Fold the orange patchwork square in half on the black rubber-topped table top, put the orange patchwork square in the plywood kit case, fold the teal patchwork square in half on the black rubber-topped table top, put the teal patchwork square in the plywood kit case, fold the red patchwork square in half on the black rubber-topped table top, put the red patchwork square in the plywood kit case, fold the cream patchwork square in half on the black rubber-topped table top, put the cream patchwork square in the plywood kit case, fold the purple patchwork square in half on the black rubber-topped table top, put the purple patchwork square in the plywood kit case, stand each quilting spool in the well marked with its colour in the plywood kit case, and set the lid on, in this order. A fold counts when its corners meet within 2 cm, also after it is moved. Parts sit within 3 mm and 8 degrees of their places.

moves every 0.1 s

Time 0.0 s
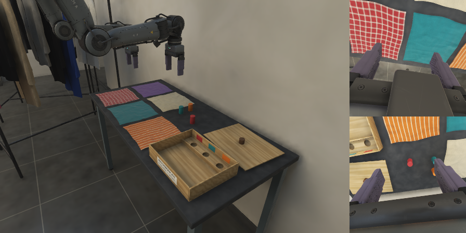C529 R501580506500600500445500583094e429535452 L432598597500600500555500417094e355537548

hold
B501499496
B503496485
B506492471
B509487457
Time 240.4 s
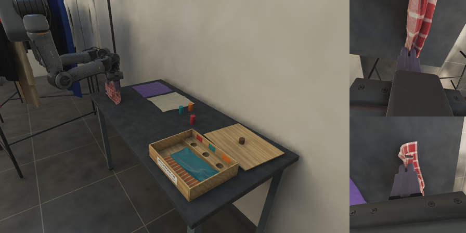C529 R403641593500600500417500445002e351594519 L378641631500600500417500445003e291594609

R515514509 L514514511
R515515509 L514515511
R515515509 L514516510
R515515509 L513516510
R514515508 L513515510
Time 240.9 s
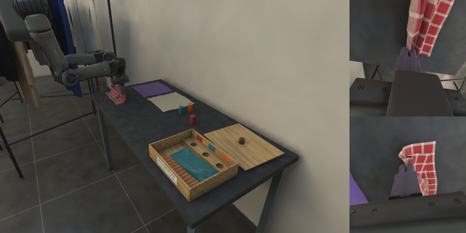C529 R410649599500600500417500445002e357592525 L386649636500600500417500445003e298593615

R513515508 L512515509
R512514508 L511514508
R509511506 L509511507
R507508504 L506509505
R506508502 L505508504
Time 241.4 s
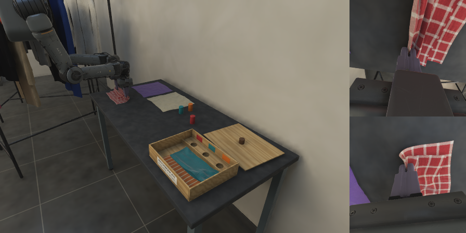C529 R415655602500600500417500445002e362590529 L391655639500600500417500445003e303591620

R505507502500500500514 L504507503500500500513
R504504502 L503504503
R503501501500500500532 L503501503501500500531
R503499501 L502500502
R502498501500500500540 L502498501500500500540
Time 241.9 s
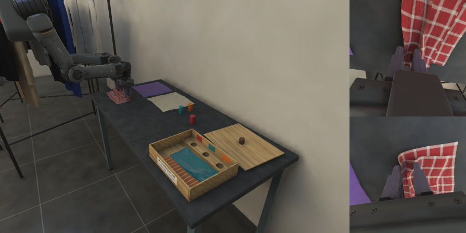C529 R417656603500600500417500445031e363590531 L392656641500600500417500445027e305590622

R501495501500500500527 L501495501500500500531
R500491500500500500524 L500491500500500500528
R498488499 L498489498
R496488498500500500508 L497488497500500500508
R496491498 L496491497
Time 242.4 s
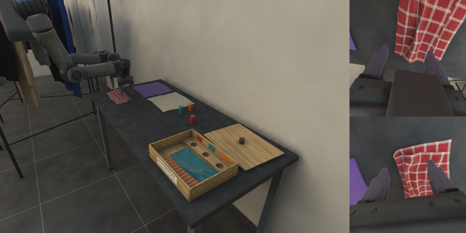C529 R416651602500600500417500445070e362590530 L391651640500600500417500444070e305591620

R496495498 L496494498
R498497498 L498497499
hold
hold
hold
R492504498500500500483 L495504498500500500483
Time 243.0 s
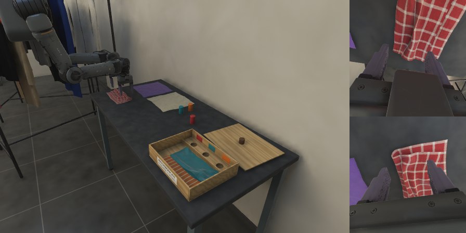C529 R416649602500600500417500445070e361590529 L391649640500600500417500444070e304591619

R483508495500500500460 L489508496500500500460
R476511492 L484511494
R475511492500500500460 L483511494500500500460
R477511493500500500460 L486510495500500500460
R481510494500500500461 L488510496500500500470
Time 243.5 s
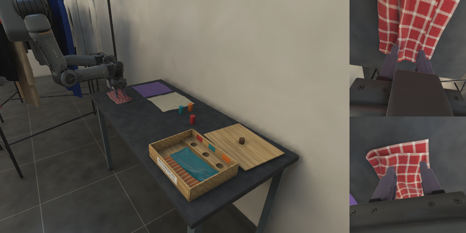C529 R404655598500600500417500445037e355593523 L383655637500600500417500444030e296593618

R489512496 L493512497
R497514499 L498514499
R501511500 L501511501
R501506501 L500508501
R499504500 L498507500
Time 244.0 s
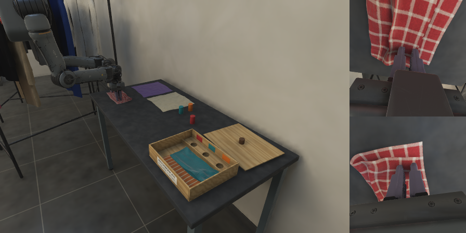C529 R402660597500600500417500445013e354593521 L382661636500600500417500444013e295593619

R499504499 L499503499
L499502498
R500502497500501500500 L497502497
R500502495500502500500 L495502494
R500502493500502500500 L494502493
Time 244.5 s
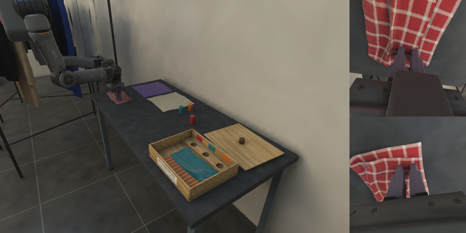C529 R402661597500600500416500446013e354593520 L381661636500600500417500444013e294593619

R499502492500502500500 L494502492
R499502491499503500500 L493502491
R499502491 L492502491
R499502492500502500500 L493502491
R499502492500502500500 L493502492
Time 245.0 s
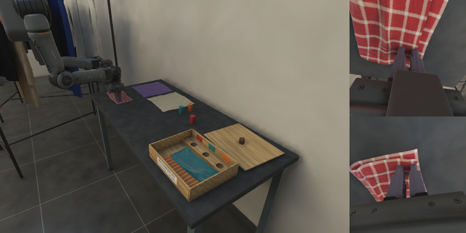C529 R402661594500600500414500449013e352594518 L378661633500600500417500444013e290594617

R499502492499502500500 L493502492
R499502492499502500500 L494502493
R498502494 L495501494
R499498495500501500500 L496497496
R499493496 L498492498
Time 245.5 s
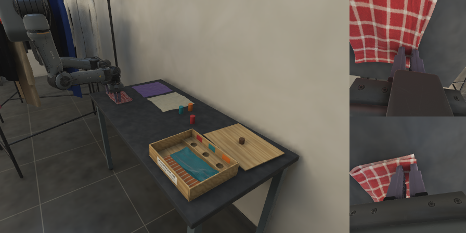C529 R401661591500600500412501452013e351594516 L376661630500600500417500444013e288594616

R500489499 L500489500
R501488502500500500508 L502489501500500500508
R503491504500499500500 L504491502
R506493506500498500519 L507493504500500500519
R510493508500497500500 L511493507
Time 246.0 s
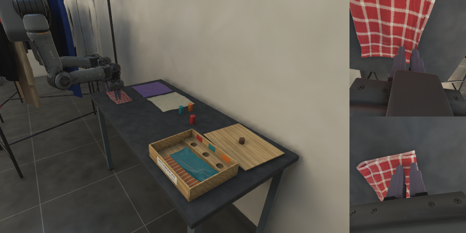C529 R402655592500600501413501451013e352594517 L377655630500600500417500444015e290594615

R512492510500497500530 L513492508500500500528
R512492511500497500500 L514491508
R511492510500497500512 L513492507500500500507
R509493509500497500500 L511493507
R507494507500497500500 L509494506
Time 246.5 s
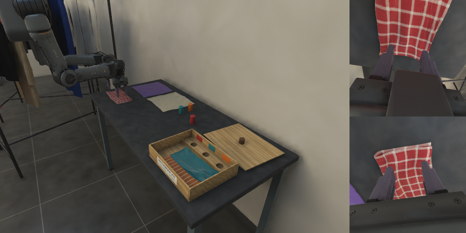C529 R409651598500600501416501446050e356593524 L384651635500600500417500444050e297593616

R504497504
L501499500
hold
hold
hold
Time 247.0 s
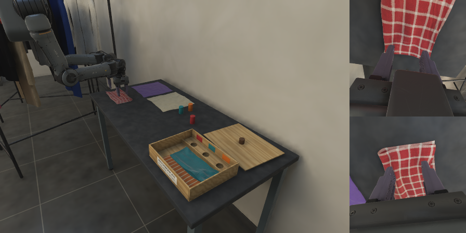C529 R410650599500600501417501445050e357592525 L385650635500600500417500444050e298592616

hold
hold
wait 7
R506503503497500504503 L505504504497500504503
R512507507494500508504 L510507508495500508504
R516506510494500509500 L514506510494500509500
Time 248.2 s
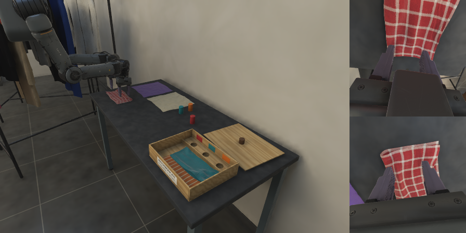C529 R413652601493600495417491445054e360590531 L388652638492600495417491445050e304591617

R514506509494500510504 L513506509494500509506
R511508507494500510500 L510508507494500510500
R511507508494500508500 L509508507494500509500
R508507505496500505500 L506508505496500505500
R502509501 L501509501
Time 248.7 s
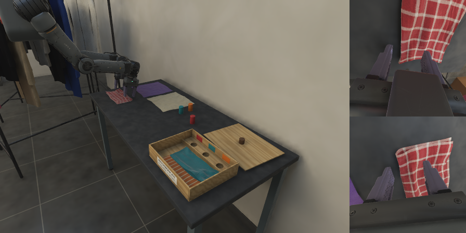C529 R419656605478597486420474447056e373581545 L393656641478597485420474446056e321583623

R496510497 L497509498
R497507497500500500494 L497507498501500500494
R499503499 L499503499
R499501499500500499490 L499501499500500500490
R497501498500500500500 L497501498
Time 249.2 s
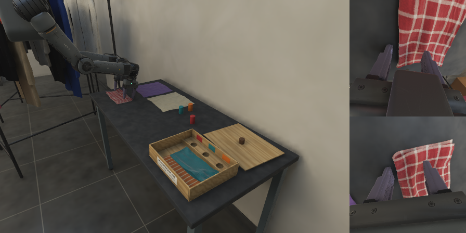C529 R417659603479597486419474447054e373582545 L392659640478597486420474446055e321583623

R496500498500500500486 L496500498500500500486
R497499498501500499500 L497498498501500499500
R497497498501500498496 L497497498501500498496
R497497498502500498500 L497497498501500497500
R497497498502500497497 L497497498502500497497
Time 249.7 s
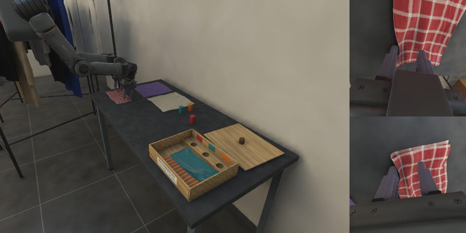C529 R415658602481598488419478446035e369584542 L390658639482597487419478446035e317586621

R497496498502500496500 L497497498503500496500
R497496498503500496497 L497496498503500496497
R497497498503500496500 L497497499502500496500
R498498498502500497500 L498497499502500497500
R499498499501500498500 L499498499
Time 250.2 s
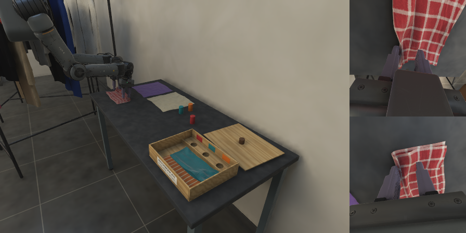C529 R414656601488599492417486445032e365588536 L389656638488599492418486445032e310589619

hold
R500500501 L500500500500500499500
hold
hold
hold
hold
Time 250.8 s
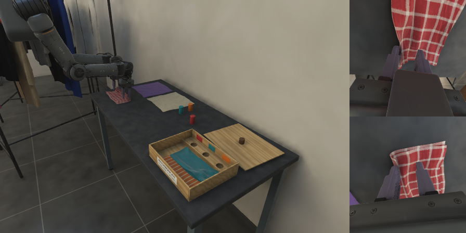C529 R414656601489599492417486445032e364588536 L389656638489599492417486445032e309589619

R501502501501500499500 L501502501
R502504501 L502504501501500499500
R502506501502500498500 L502506501502500497500
R502505501503500496492 L501506501503500496492
R501504501502500496500 L501504501503500496500
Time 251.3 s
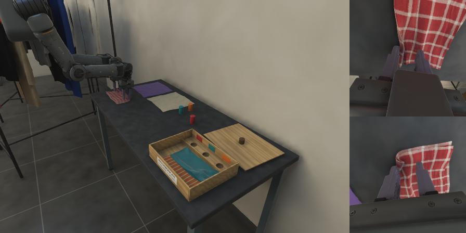C529 R415658602493600496417492445032e364588534 L389658639493600496417492445032e308589620

R502503501502500496482 L502502501502500496482
R503503501502500496500 L503501502502500496500
R501503500502500497483 L502502501502500497483
R500502499502500497500 L501501500502500497500
R501501499 L500502500
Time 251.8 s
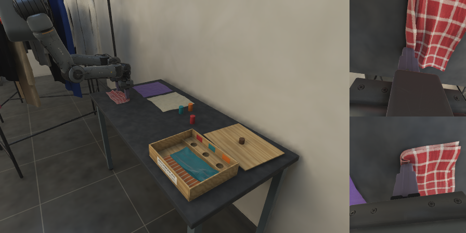C529 R416659603500600500417500445000e363590531 L391658640500600500417500445000e305590621

R501501499 L499502500501500499500
hold
hold
hold
hold
R501496501500500499510 L500498499499500500510
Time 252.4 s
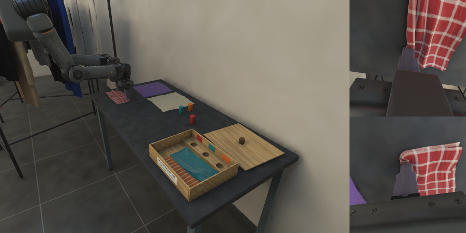C529 R416659603500600500417500445000e364590531 L391658640500600501417501445000e304591622

R502492501500500499520 L501494500499500500520
R501490500 L501490500
R501489501501500500540 L501488501500500501540
R499490500 L499490500
R499492499500500500533 L499492499500500500520
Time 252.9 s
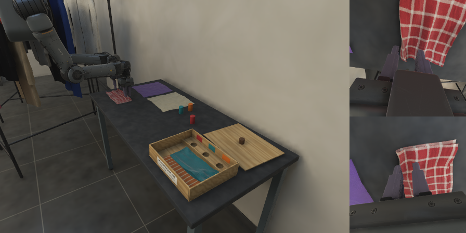C529 R417654603501600501417501445020e363590530 L391654640500600500417500445033e304591620

R499495499 L500495499
hold
hold
hold
hold
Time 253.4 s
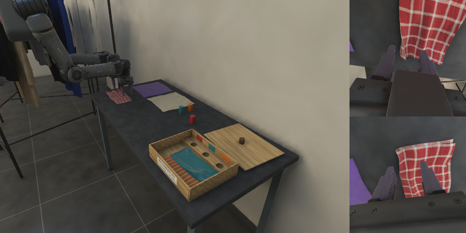C529 R416652603501600500417501445046e363590530 L391652640500600500417500445046e304591620

R493503496 L493503496501500499500
R486506492501500499500 L487506491
R480509487 L480509487501500499500
R478510486501500498497 L479510487501500498497
R478510486501500498500 L479510487501500498500
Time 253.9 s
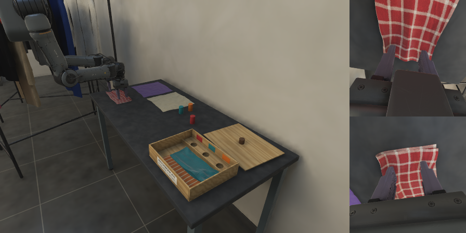C529 R408656597503600502417504445046e357593522 L383656634503600502417503445046e295593618

R477510486501500498500 L479510487501500498500
R480509488501500498500 L481509488501500498500
R484507490501500499500 L485507491
R492506495 L493506495
R499505499 L498505499
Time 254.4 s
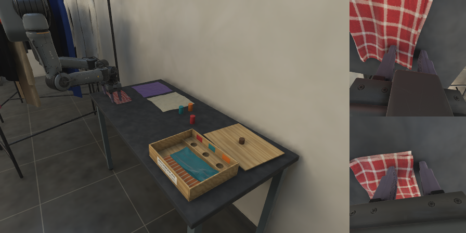C529 R399660592505600503417506445043e352594513 L375661629505600503417506445043e284594618

R501504501 L501504500
R500504500 L501504500
hold
hold
R501503501500500500491 L501503501501500499491
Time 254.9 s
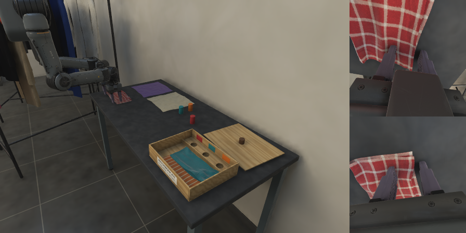C529 R400661592505600503417506445043e352594513 L375661629504600503417505445043e284594618

R503503502500500500483 L503503502501500499482
R505503503501500499500 L505503503
R507503504501500499474 L506503504500500499473
R512502507 L512502508
R508502505501500499491 L507502506501500499491
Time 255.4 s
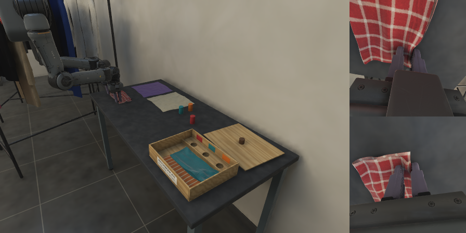C529 R402661594504600503417505444012e353594515 L378661631505600503417506445013e286594619

R503502502 L503502503
R505502502500500499495 L504502504500500500494
R506502503500501499495 L505501505500500500494
R504503501 L504501504
R502502501500500500500 L501501501
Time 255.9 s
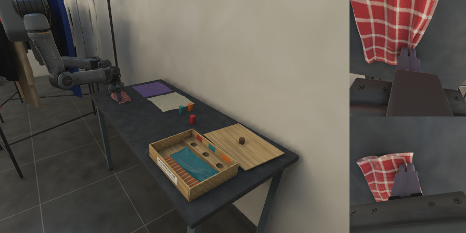C529 R403661595505600504417506445002e354594516 L379661632505600503417506445002e288594620

hold
R502501500
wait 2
R500502500500500500507 L499501500500500500507
R499502499500500500515 L498502499500500500515
R498502498 L496502498
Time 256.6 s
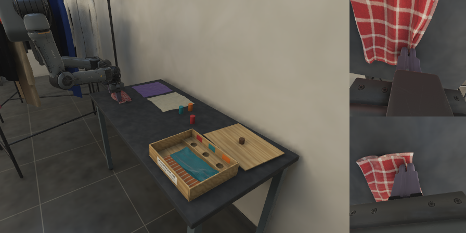C529 R403661595505600504417506445002e354594516 L379661632505600503417506445002e288594620

R496502497500500499523 L495502497500500500523
R495502496 L494502497
R494503495500500500511 L494502496500500500514
R493503495500500501500 L493502496
R493503495499500501504 L493502496500500501504
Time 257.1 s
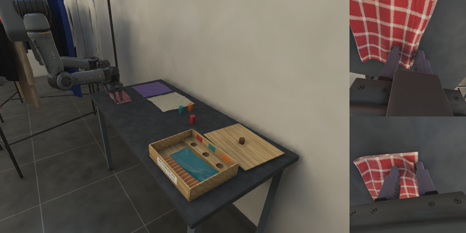C529 R402661594506600504417507445035e353594514 L377661631506600504417507445036e286594619

R494503496 L494502496
R495502497 L495502497
R495499497 L496498497
R497495497500500501505 L497494498500500500504
R499489499 L499489499499500500500
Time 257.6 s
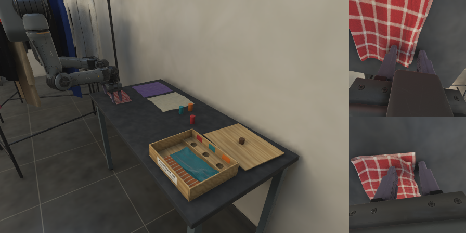C529 R400659592505600503417506445041e352594513 L375659630505600503417506445040e284594619

R500486500 L500487500499500501503
R498488499499500501500 L499488499
R498491499499500502500 L497491499499500502500
R498495500 L498495499
R500498500499500500503
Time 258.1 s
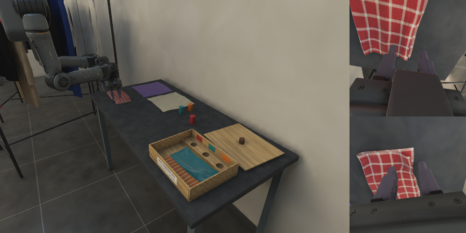C529 R399654592503600503417504445041e350594514 L375654629503600502417503445043e285594615

R500500499499500500500
hold
R500501500
hold
hold
hold
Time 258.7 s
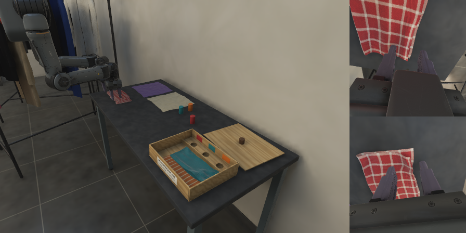C529 R399654592503600502417504445044e351594514 L375654629503600502417503445043e285594615

R501505501 L501505501
R501510501500500500497 L502510501500500500497
R502512501 L502512501
R502511501 L502511501
R501509500 L501509501
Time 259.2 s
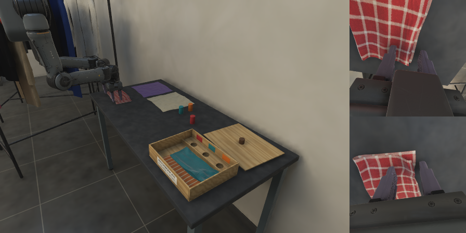C529 R400659593503600502417503445043e352594515 L376659630503600502417503445043e286594617

R500507500 L500507500
R500507500 L500507499
R500506500 L500506500
L500504500
hold
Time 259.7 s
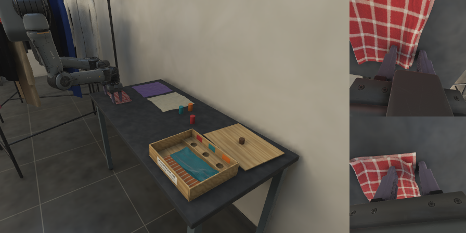C529 R400661593503600502417503445041e352594515 L376661630503600502417503445040e286594618

R500505500501500499500 L500505500500500499500
hold
hold
R502505501500500499494 L501505501500500499495
R503505502501500499488 L502504502501500499488
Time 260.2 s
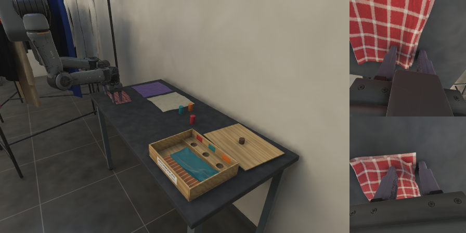C529 R400661593503600501417503444041e353594515 L376661630503600502417503445040e286594618

R504505503 L504504503
R505504504501500498481 L505504504500500499482
R507504504 L504504504501500498500
R503504501501500499490 L503504503501500498490
R503504501 L503504503501500498490
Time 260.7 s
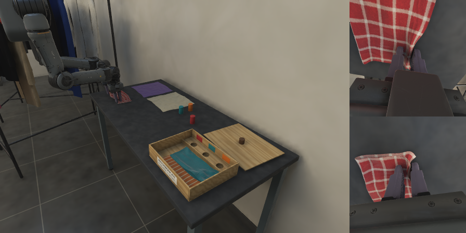C529 R402661594505600503417506445015e354594516 L377661631504600503417505445015e287594619

R503504501501500499492 L505504504501500498492
R504503501501500498494 L504503504
R503503501 L503503503
R504503502 L504502504
R505502502 L505502504
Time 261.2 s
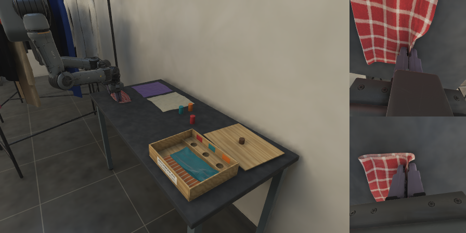C529 R403661595506600504417507444009e355594515 L379661632506600504417507445006e288594620

R504501502500501501500 L504501503500500500500
R503501502499501501500
R502501501 L501501502500500500495
L500500502
L500500501
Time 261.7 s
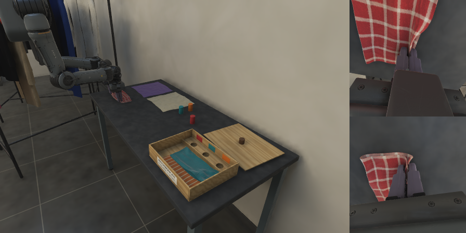C529 R404661596505600503417506445008e355594517 L380661632505600503417506445003e289594620

hold
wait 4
R500501499
R500500499 L500500500
R501500499500500500495 L500499500
R501498500 L501497500
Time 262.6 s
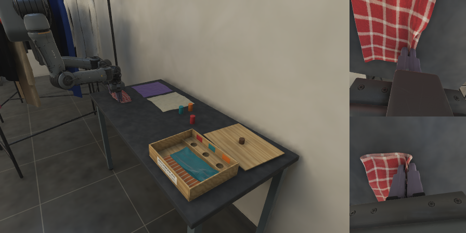C529 R404660595505600504417506445007e355594517 L379661632505600504417507445002e288594620

R501496500 L501495500
R501494500 L501494501
R501493501 L501493501
R501492501 L501492501
R501492501 L501492500
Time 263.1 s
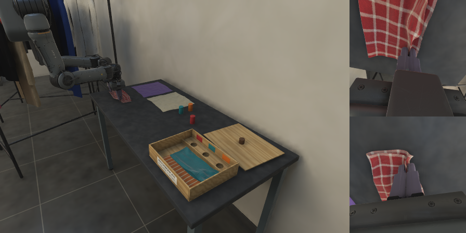C529 R405657596505600503417506445005e355594517 L380657633505600504417507445002e289594619

R501493501 L501494500
R501495501 L501495500
hold
R500499500 L500499500
hold
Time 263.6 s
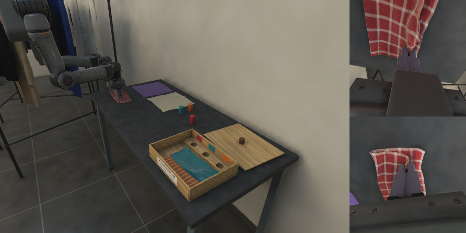C529 R405655596505600504417506445005e355594517 L380655633506600504417507445002e289594618

hold
hold
hold
hold
hold
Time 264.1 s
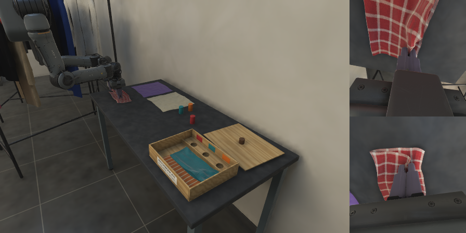C529 R405655596505600503417506445005e354594517 L380655633506600504417507445002e289594618

hold
hold
R495502497500500501500 L495502497499500501500
R489504493499500502500 L490504493499500502500
R486505491498500502500 L487505491499500503500
